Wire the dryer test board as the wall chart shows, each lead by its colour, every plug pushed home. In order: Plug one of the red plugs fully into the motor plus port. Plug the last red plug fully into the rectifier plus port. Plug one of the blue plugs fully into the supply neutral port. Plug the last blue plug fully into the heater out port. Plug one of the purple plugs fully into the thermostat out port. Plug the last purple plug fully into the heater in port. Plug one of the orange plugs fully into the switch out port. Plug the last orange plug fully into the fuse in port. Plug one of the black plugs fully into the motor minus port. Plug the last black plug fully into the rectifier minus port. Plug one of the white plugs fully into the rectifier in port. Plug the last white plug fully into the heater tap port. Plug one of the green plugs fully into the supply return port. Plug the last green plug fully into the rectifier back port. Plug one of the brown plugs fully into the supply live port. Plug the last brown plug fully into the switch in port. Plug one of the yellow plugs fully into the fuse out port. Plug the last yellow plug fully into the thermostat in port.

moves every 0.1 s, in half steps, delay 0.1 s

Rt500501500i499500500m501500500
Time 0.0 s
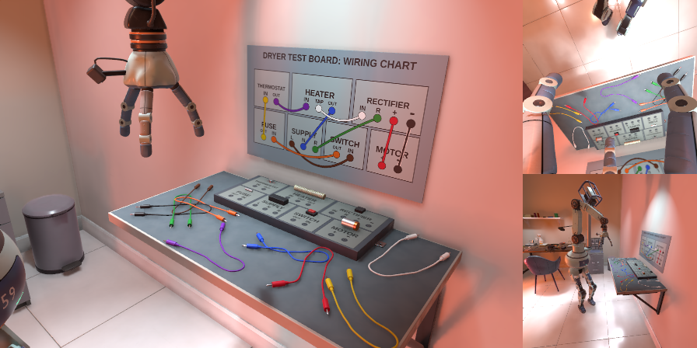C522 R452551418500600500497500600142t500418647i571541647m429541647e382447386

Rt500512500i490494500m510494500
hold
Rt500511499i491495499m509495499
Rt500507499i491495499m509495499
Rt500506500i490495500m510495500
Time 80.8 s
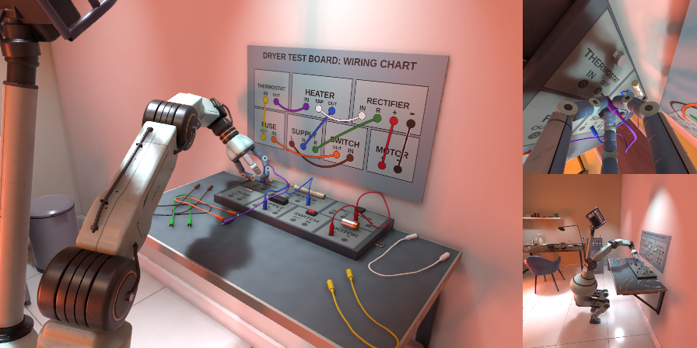C522 R500613525563573474568432472009t500488645i511506646m490506646e449556456

R503510497
R504510493
R503508494
R500508500
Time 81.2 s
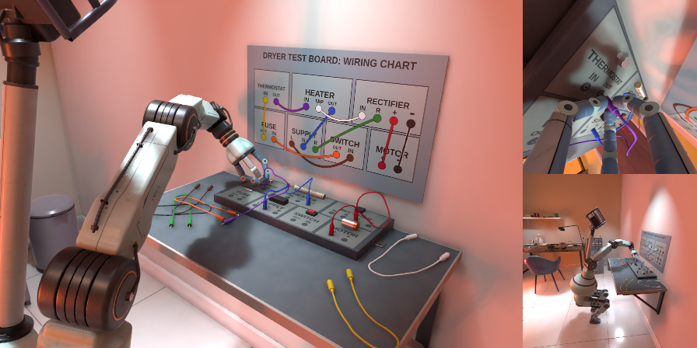C522 R500615525564572473567431473009t500488645i511506646m490506646e449556456

R500510503
R501510501t500502499
R500512500
R500512500
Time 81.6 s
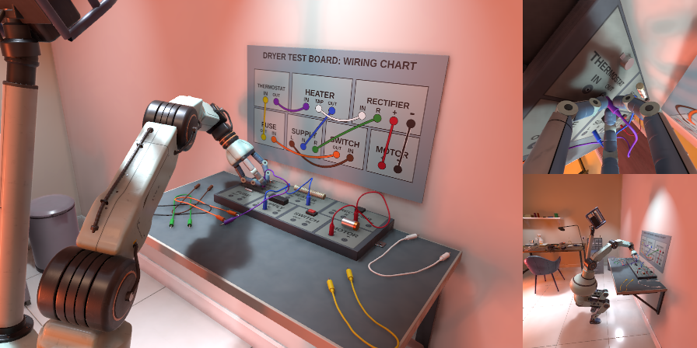C522 R500617525564572473567431473009t500488645i511507646m490507646e449556457

hold
hold
hold
Ri493497497m506498497
R500502500t500499500i499500500m501500500
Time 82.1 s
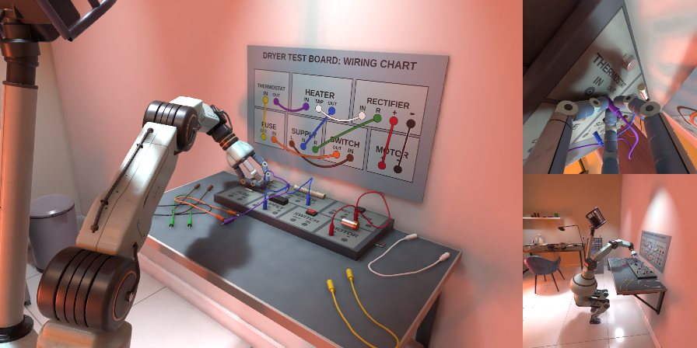C522 R500617525564572474567431473009t500489644i512508646m490508646e449556457

R500502500502498507500t500498500i502501500m498501500
R501500499505496513500t500496500i503501500m498501500
R504498498505492521500
R504494498508490529500t500499500i501501500m499501500
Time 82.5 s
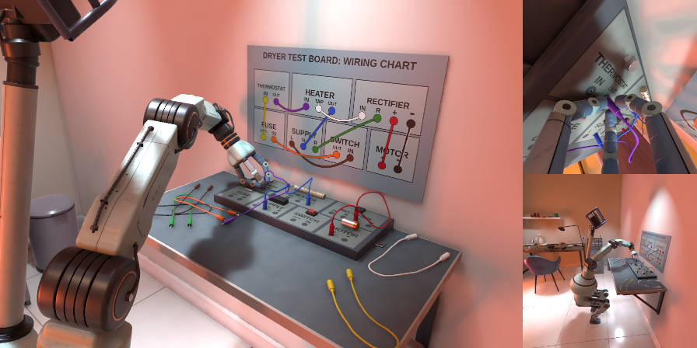C522 R500618524561576475570434473013t500487644i514509647m488509647e450555455

R504492498509490534500
R504488498509488534500t500500501i501501500m498501500
R506488497509488534500t500498501i501500500m497501500
R506488497508490535500t500497502m497500500
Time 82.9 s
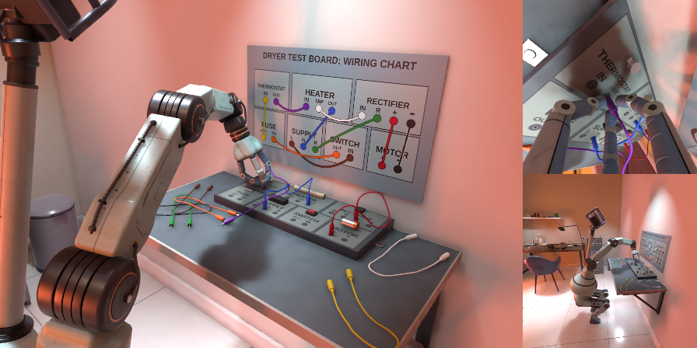C522 R501616525540590486587457477017t500485645i515510647m486510647e455549450

R504488498509490534500t500497501i501499500
R504488498509488534500
R504486498509488534500
R504488498508490532500
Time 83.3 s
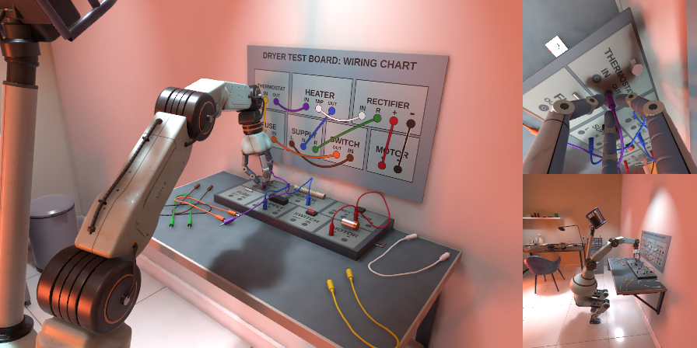C522 R501614524517598495597483483020t500482646i516509647m484509647e460547446

R504490498506492525500t500499501
R503494500506494517500
R500498500503498508500
hold
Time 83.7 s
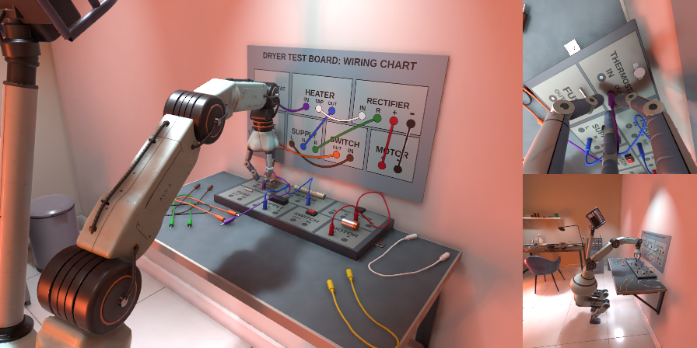C522 R501612524501600500599499488021t500481647i516509647m484509647e465548445

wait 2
R501498499t500506500i496497500m504497500
R503496497
Rt500506500i495497500m505497500
Rt500505500i495498500m505497500
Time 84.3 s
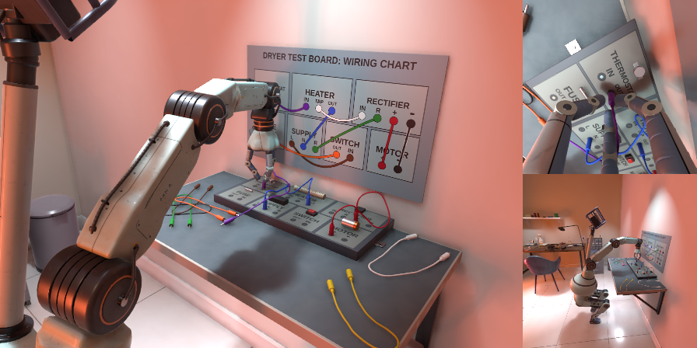C522 R501611524500600500599500488017t500484647i515508647m485508647e465548445

Rt500505498i495497498m505497498
R500502500t500513494i485492491m515492491
R500506500t500501500i499499500m501500500
R500510500t500498501m500501501
